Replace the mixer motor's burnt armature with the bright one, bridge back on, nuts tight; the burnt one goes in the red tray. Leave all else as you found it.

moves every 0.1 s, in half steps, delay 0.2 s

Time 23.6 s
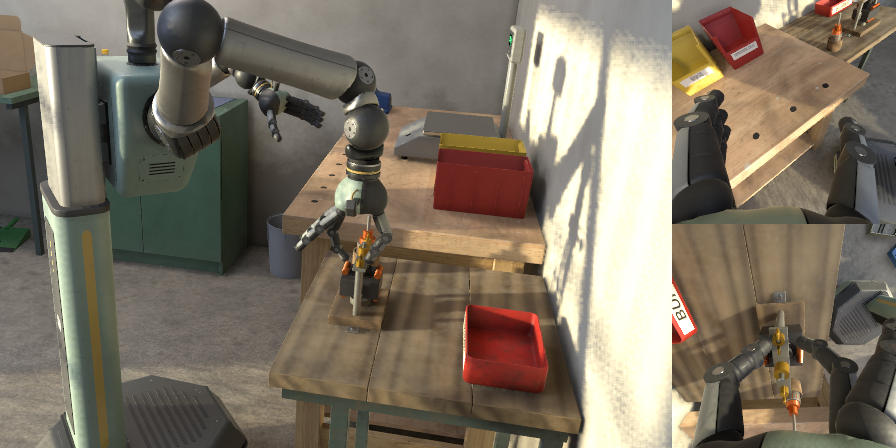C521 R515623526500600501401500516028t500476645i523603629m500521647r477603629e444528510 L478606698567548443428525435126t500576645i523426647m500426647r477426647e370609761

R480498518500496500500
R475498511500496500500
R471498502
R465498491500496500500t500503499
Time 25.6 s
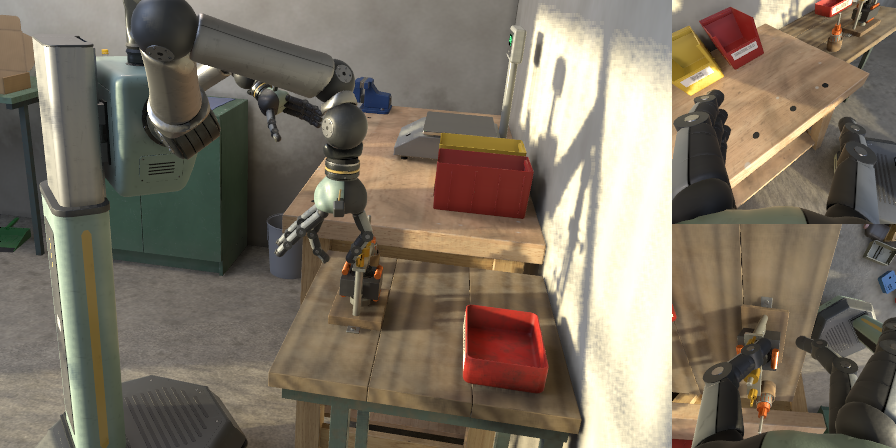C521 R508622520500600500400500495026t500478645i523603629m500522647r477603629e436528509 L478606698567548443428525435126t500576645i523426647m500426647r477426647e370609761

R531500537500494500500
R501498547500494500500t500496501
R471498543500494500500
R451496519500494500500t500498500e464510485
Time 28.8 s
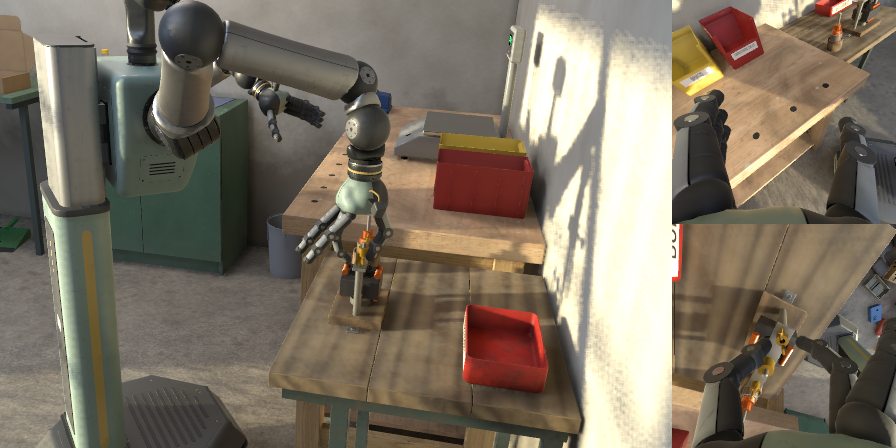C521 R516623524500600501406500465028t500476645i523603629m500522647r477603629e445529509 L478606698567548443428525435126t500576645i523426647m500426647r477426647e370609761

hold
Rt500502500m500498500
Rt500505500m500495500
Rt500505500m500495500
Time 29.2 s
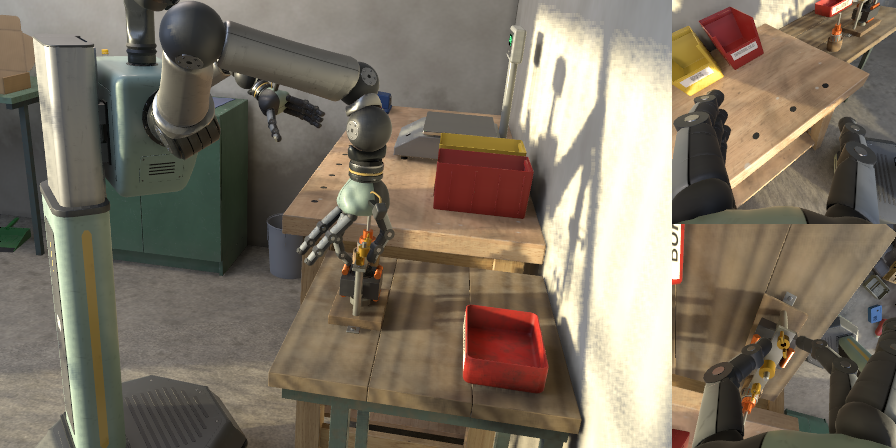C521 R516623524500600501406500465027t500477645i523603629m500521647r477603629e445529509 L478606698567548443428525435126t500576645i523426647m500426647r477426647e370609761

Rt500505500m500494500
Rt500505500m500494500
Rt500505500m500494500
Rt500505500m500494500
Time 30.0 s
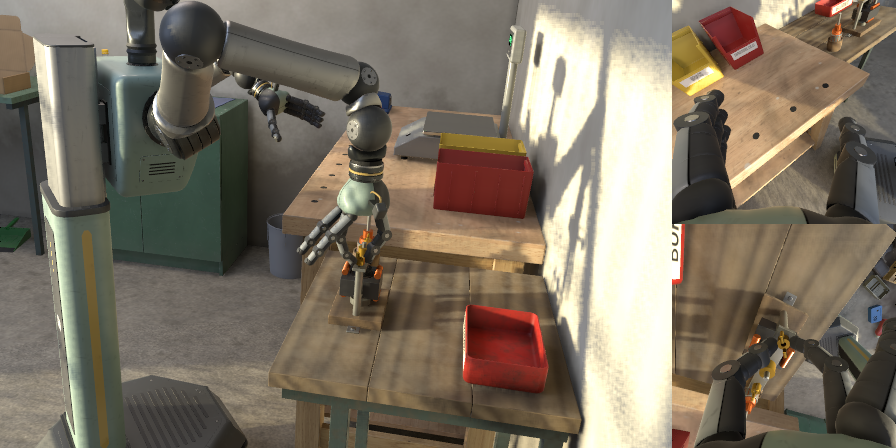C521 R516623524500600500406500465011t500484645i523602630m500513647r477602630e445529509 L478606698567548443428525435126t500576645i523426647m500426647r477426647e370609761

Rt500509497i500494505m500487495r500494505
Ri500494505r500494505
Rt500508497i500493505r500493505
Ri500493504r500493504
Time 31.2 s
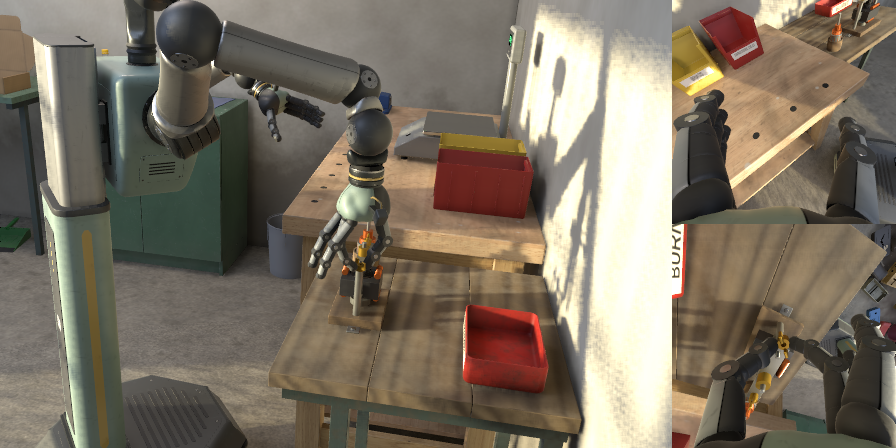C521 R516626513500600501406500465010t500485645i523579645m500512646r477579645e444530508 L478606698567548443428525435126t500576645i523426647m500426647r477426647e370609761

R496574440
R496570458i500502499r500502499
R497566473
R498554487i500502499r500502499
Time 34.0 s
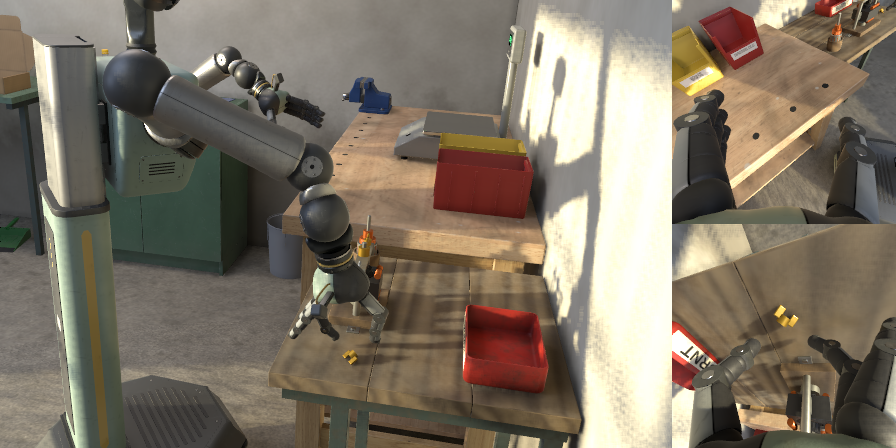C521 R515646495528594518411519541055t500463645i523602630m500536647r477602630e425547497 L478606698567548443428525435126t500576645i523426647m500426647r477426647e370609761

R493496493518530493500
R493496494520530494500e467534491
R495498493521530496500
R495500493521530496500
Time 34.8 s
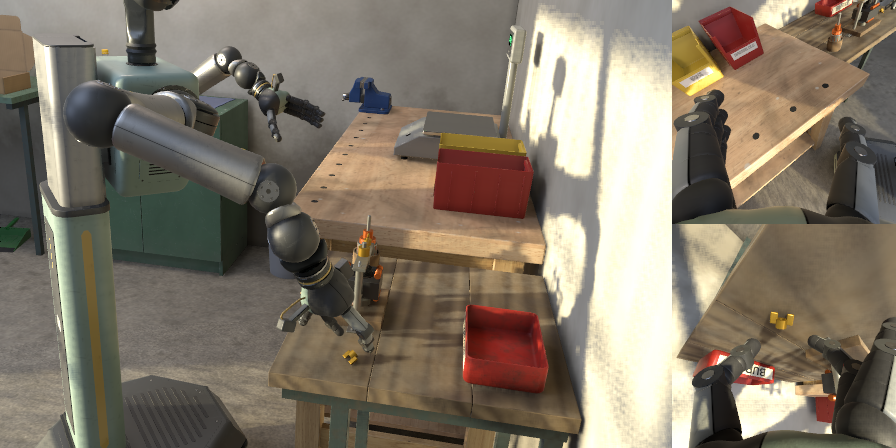C521 R514646493545585529439505579055t500463645i523602630m500536647r477602630e411560494 L478606698567548443428525435126t500576645i523426647m500426647r477426647e370609761

R496508499513514498500
R498506500506508499500
hold
hold
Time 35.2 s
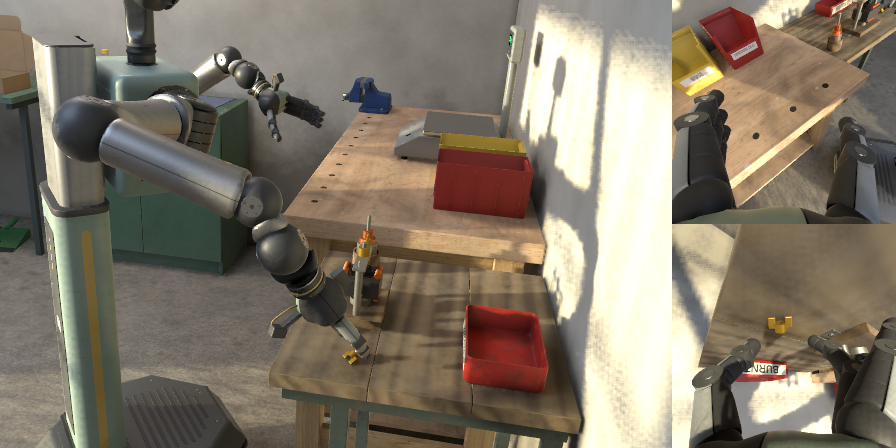C521 R513648492550581531450497586055t500463645i523602630m500536647r477602630e408564494 L478606698567548443428525435126t500576645i523426647m500426647r477426647e370609761

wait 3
R498504500t500504500m500496500
R498512500500500498500t500505500m500495500
R498518498t500505500m500495500
R498520498t500505500m500494500
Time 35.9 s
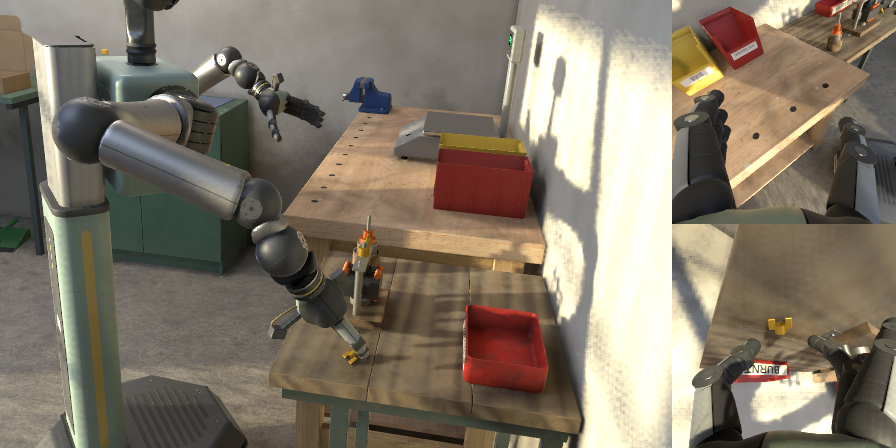C521 R514649492550581531450498586053t500464645i523602630m500534647r477602630e408565494 L478606698567548443428525435126t500576645i523426647m500426647r477426647e370609761

R498516500t500505500m500494500
R498512502t500505500m500494500
Rt500505500m500494500
R498504502t500505500m500494500
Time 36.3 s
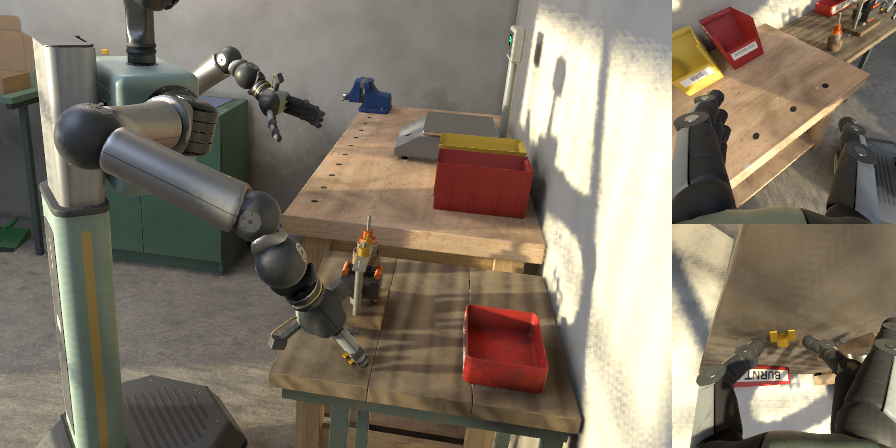C521 R514653492550581531450498586041t500469645i523602630m500528647r477602630e409567493 L478606698567548443428525435126t500576645i523426647m500426647r477426647e370609761

Rt500506500m500494500
Rt500506500m500494500
Rt500506500m500494500
Rt500506500m500494500
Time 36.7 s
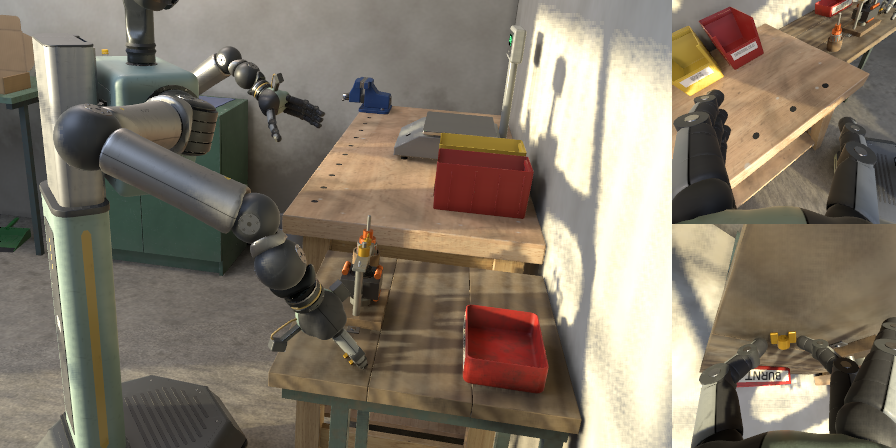C521 R514653491551580531450499586031t500472645i523602630m500521647r477602630e409567493 L478606698567548443428525435126t500576645i523426647m500426647r477426647e370609761

Rt500503499m500497499
Rt500506498i500499501m500493497r500499501
Rt500509497i500495504m500488495r500495504
Ri500493506r500493506
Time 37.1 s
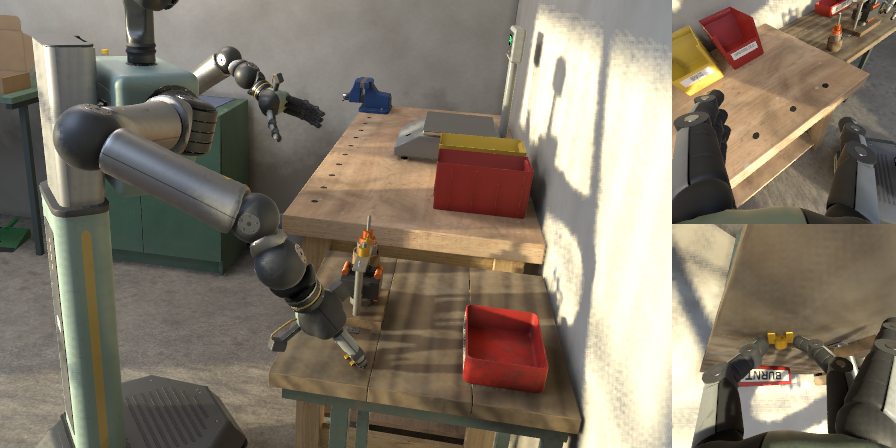C521 R514653491551580531450499586027t500473646i523602629m500518647r477602629e409567493 L478606698567548443428525435126t500576645i523426647m500426647r477426647e370609761

R495504503t500510497i500494505r500494505
Ri500494505r500494505
Rt500509498i500494505r500494505
Rt500506499i500497502m500493498r500497502
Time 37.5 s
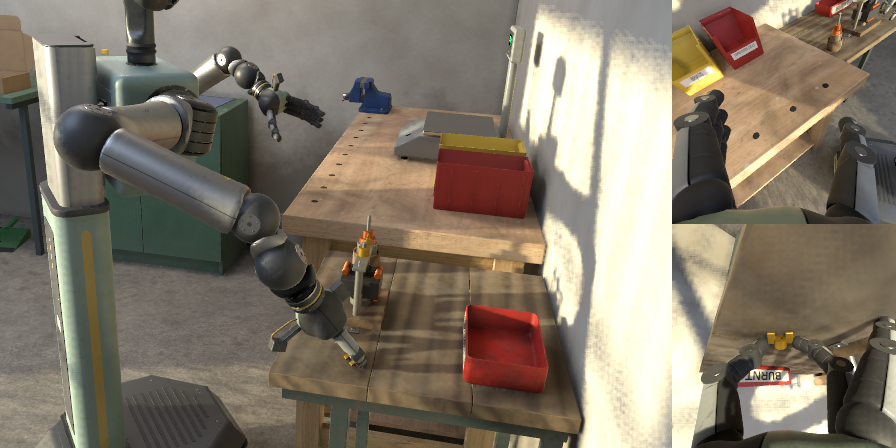C521 R514653492551580531450499586025t500474645i523595635m500517646r477595636e409567493 L478606698567548443428525435126t500576645i523426647m500426647r477426647e370609761

R498500500t500501500i500501499m500498500r500502499
R498498500t500499500i500502498m500501500r500504497
R498498500502500502500
R498496500t500498500i500502499m500500499
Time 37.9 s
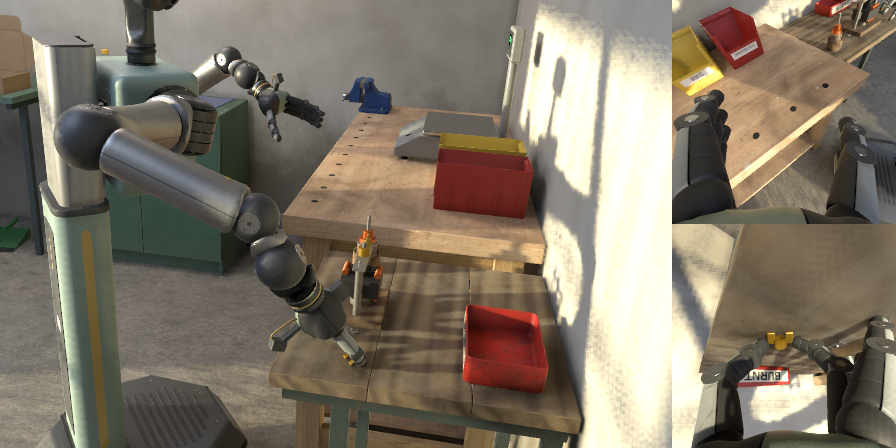C521 R514653492550581531450498586027t500474645i523594636m500518647r477594637e409567493 L478606698567548443428525435126t500576645i523426647m500426647r477426647e370609761

R498492500t500498500m500500499
R498488500t500495500m500503500r500502498
R501486496
R506486493t500498500i500502498m500506500r500504497
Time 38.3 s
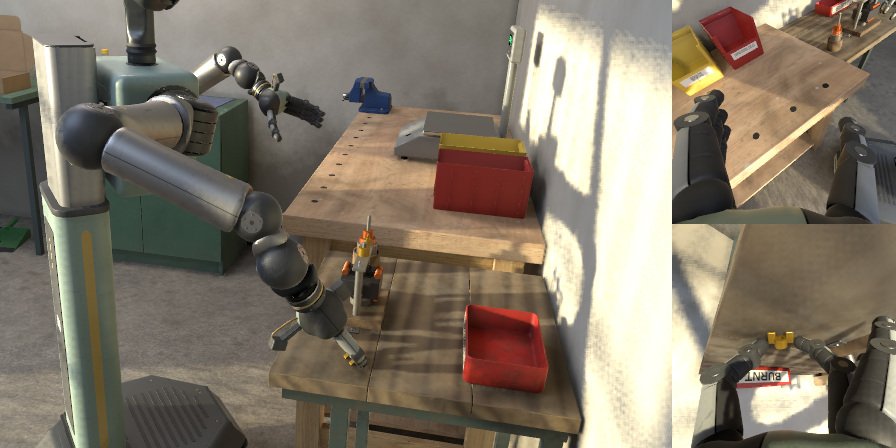C521 R514652492550581532450497586029t500472645i523597634m500519646r477594637e409566493 L478606698567548443428525435126t500576645i523426647m500426647r477426647e370609761

R506490489t500501500i500504497m500505500
R504496489t500502500i500505496m500504500r500504497
R502504492t500503500i500504496r500504496
R500508498r500504496
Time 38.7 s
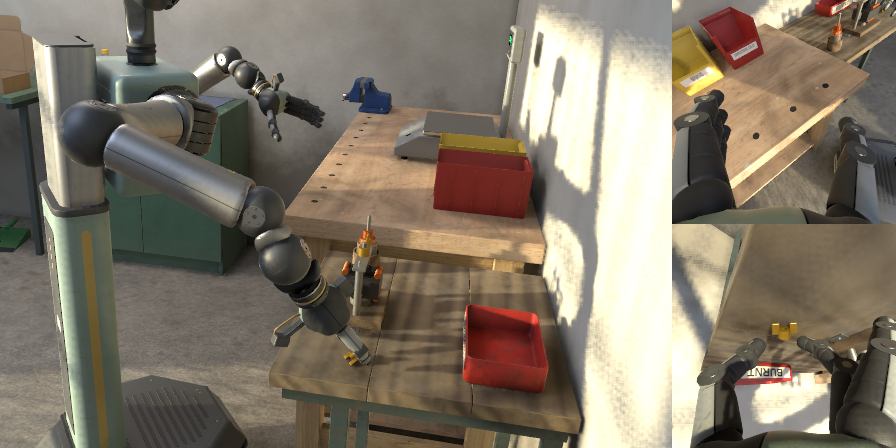C521 R515650490550581532450497586037t500469645i523599632m500524647r477596635e411565493 L478606698567548443428525435126t500576645i523426647m500426647r477426647e370609761

R500506502i500501499
R499504504i500504496r500506495
R499504504i500504496
R499504504r500506495
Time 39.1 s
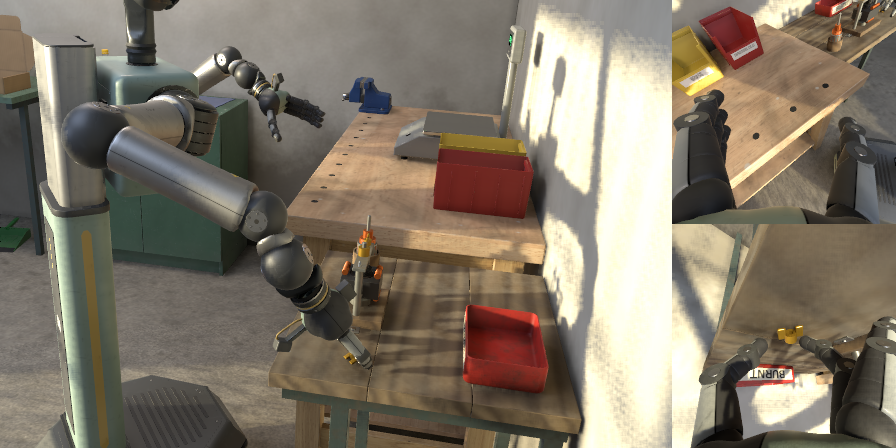C521 R516652489550581532450497586036t500472645i523599632m500526647r477596635e412566493 L478606698567548443428525435126t500576645i523426647m500426647r477426647e370609761

Ri500502498
R498498502
R496492501i500502498
R496484501
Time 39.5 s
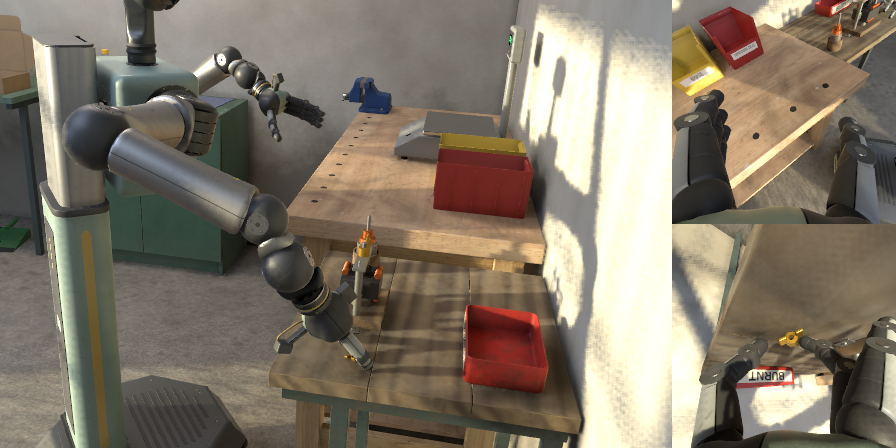C521 R516653490550581532450497586036t500472645i523598633m500526647r477602630e412567493 L478606698567548443428525435126t500576645i523426647m500426647r477426647e370609761

R495476503
R495474503i500505495
R496476501
R496480499e492502500
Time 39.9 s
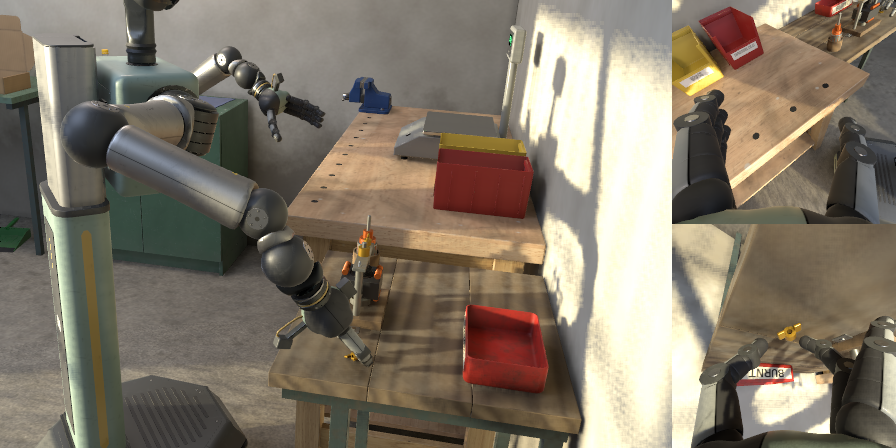C521 R516649490550581532450497586036t500472645i523597634m500526647r477603629e411565493 L478606698567548443428525435126t500576645i523426647m500426647r477426647e370609761

Re494502501
hold
hold
R498496500
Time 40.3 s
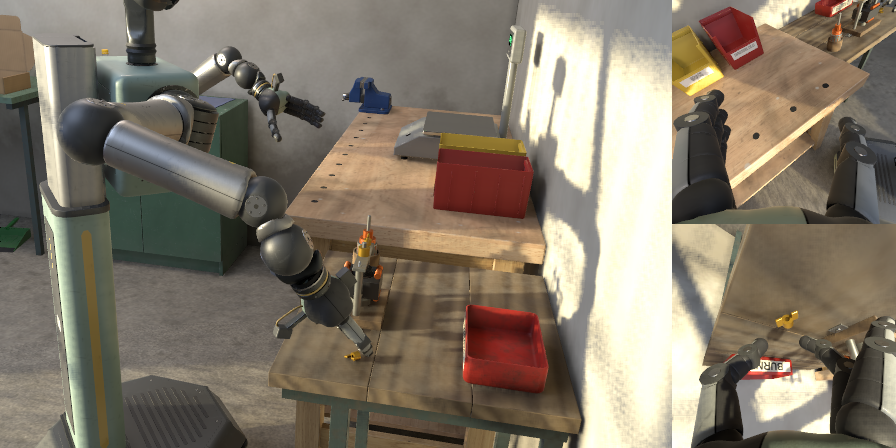C521 R515647490550581532450497586036t500472645i523598633m500526647r477603629e410564494 L478606698567548443428525435126t500576645i523426647m500426647r477426647e370609761

hold
hold
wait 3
R498486502496498499500t500504500m500496500
R499470506492494500500t500502499m500497499
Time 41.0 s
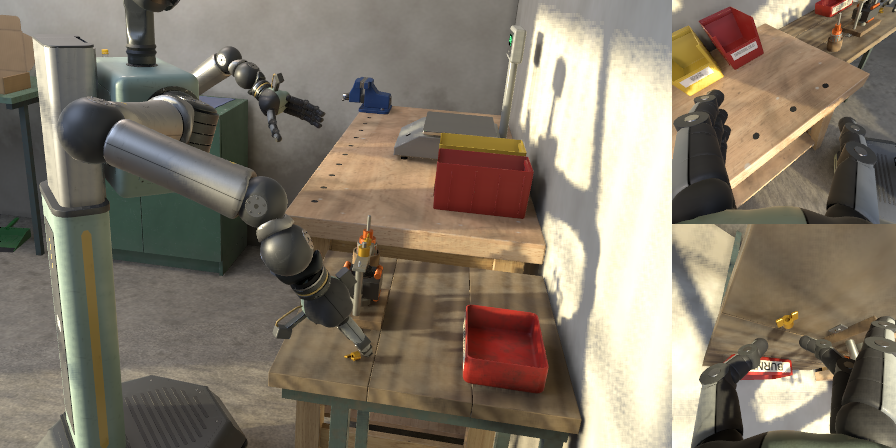C521 R516646490550581532450497586036t500472645i523598633m500526647r477603629e410564494 L478606698567548443428525435126t500576645i523426647m500426647r477426647e370609761

R498448518485486505500t500505499i500503498m500492498r500498502
R501430533478478508500t500502500i500505496m500498500r500500499
R504422552476474509500m500498500r500499500
R504426568475472511500t500505499i500500499m500494499r500499501
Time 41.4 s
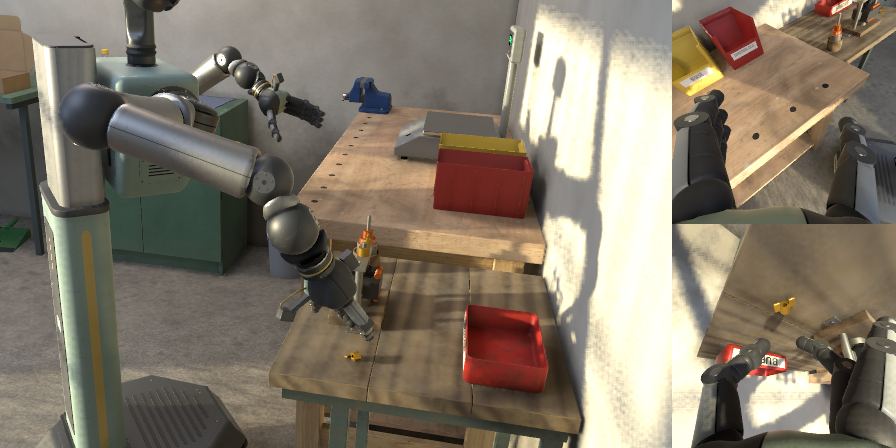C521 R516636494544586527441504581027t500476644i523600632m500520646r477601630e412555496 L478606698567548443428525435126t500576645i523426647m500426647r477426647e370609761

R504434580477472512500t500499500i500501499m500500501r500503497e535444517
R505442587479472512500t500500501i500503498m500503501e542452517
R508448593479470512500t500499501i500503497
R507456597479470514500i500503498r500504496
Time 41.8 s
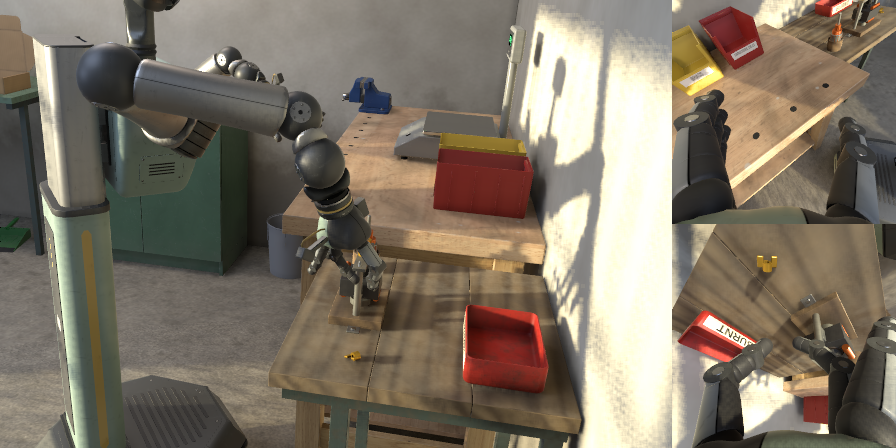C521 R517622510531593519425512565025t500477644i523600632m500519646r477599632e419542500 L478606698567548443428525435126t500576645i523426647m500426647r477426647e370609761

R509464598481470514500m500501500r500504496
R508470600483468515500
R507478595485468515500
R506486589485468515500
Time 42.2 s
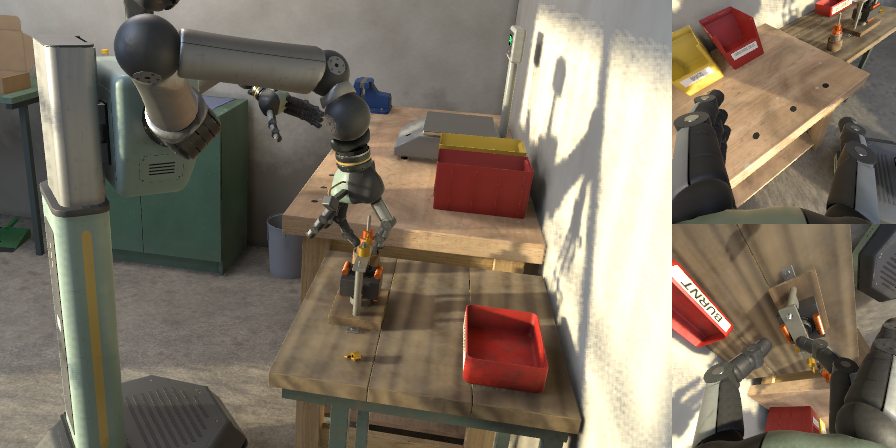C521 R519614531517598510411511544028t500476645i523602630m500522647r477599632e434532505 L478606698567548443428525435126t500576645i523426647m500426647r477426647e370609761

R506502579487468516500
R506514562489472516500
R503518535492480511500
R500518512497488505500
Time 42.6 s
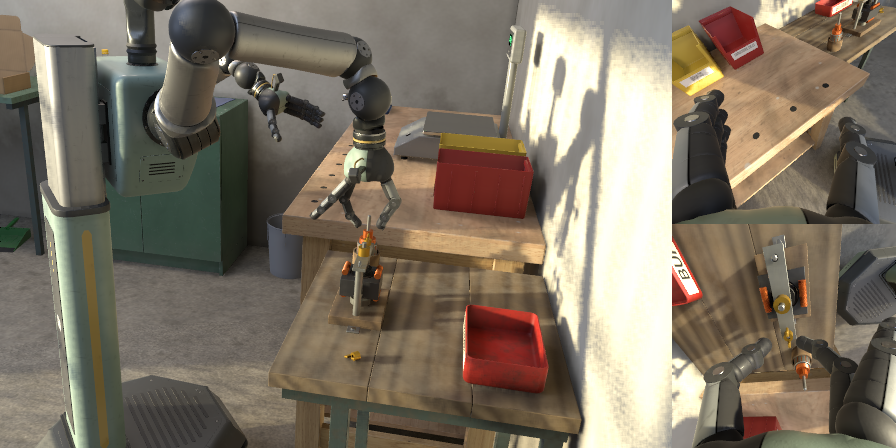C521 R521615548503600502402503522028t500476645i523602630m500522647r477599632e452526514 L478606698567548443428525435126t500576645i523426647m500426647r477426647e370609761

R498510502500496502500
hold
hold
R498498500
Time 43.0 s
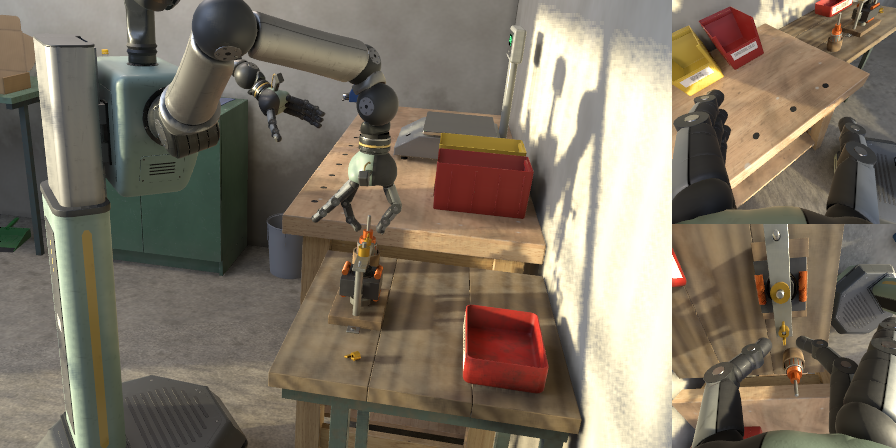C521 R521618550500600500401500517028t500476645i523602630m500522647r477599632e456526516 L478606698567548443428525435126t500576645i523426647m500426647r477426647e370609761

hold
hold
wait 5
R492504500
R488512500
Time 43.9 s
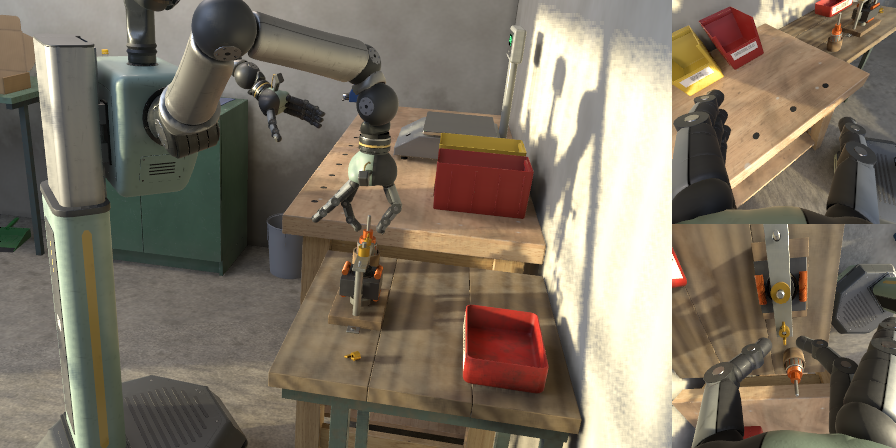C521 R521618550500600500401500517028t500476645i523602630m500522647r477599632e456526516 L478606698567548443428525435126t500576645i523426647m500426647r477426647e370609761

R490518500
R492520500
R496516499
R498510502
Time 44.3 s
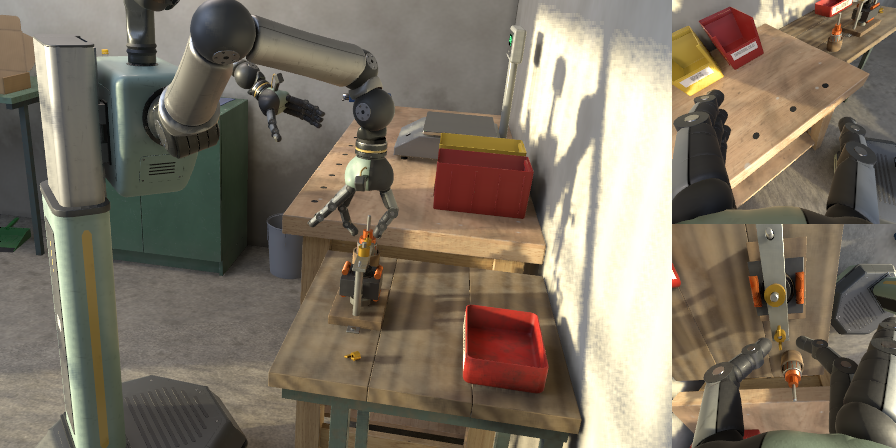C521 R519621550500600500401501517028t500476645i523602630m500522647r477599632e456528514 L478606698567548443428525435126t500576645i523426647m500426647r477426647e370609761

R494504511500498500500
R490500520500496500500
R485498522500496500500
R480498516
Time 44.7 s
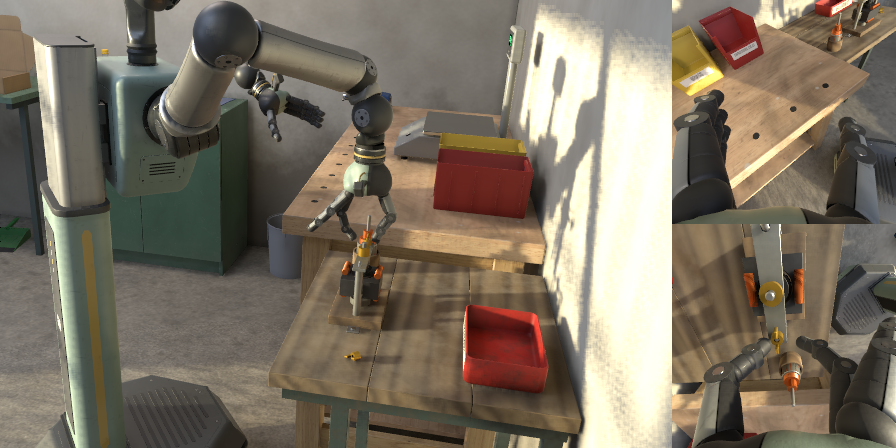C521 R519623552500600500401500516028t500476645i523602630m500522647r477599632e457529514 L478606698567548443428525435126t500576645i523426647m500426647r477426647e370609761

R476498509500496500500
R471498502t500502499
R465498491500496500500t500503499
R466498479500496500500t500504499
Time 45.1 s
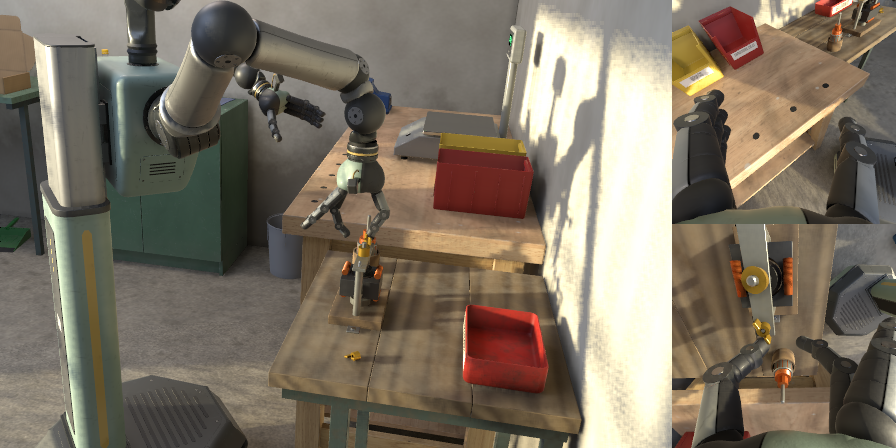C521 R514623554500600500401500513030t500474646i523602630m500522647r477599632e455529513 L478606698567548443428525435126t500576645i523426647m500426647r477426647e370609761

R481496461500494500500
R504496450500494500500t500504499
R530498461500494500500
R548500487500494502500
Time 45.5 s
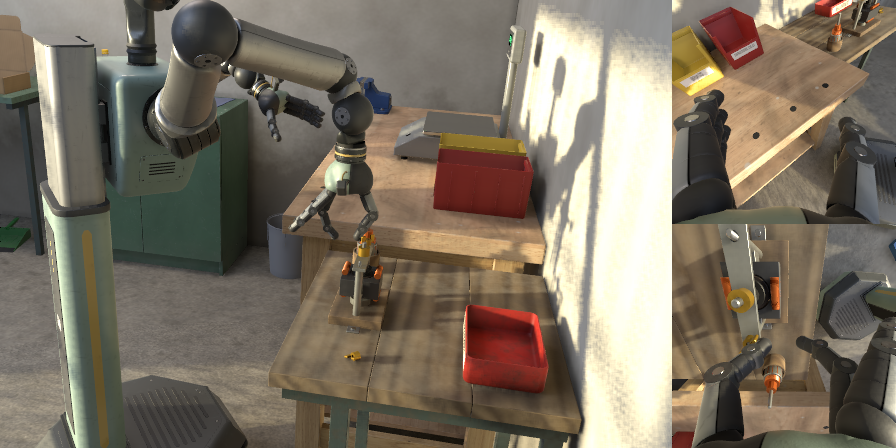C521 R511622548501600500400501509026t500478644i523602630m500522647r477599632e448529511 L478606699567548443428525435126t500576645i523426647m500426647r477426647e370609761

R543500519500494502500t500498500
R526500542500494500500t500496501
R494500548500494498500t500495501
R465498540500492498500t500496501
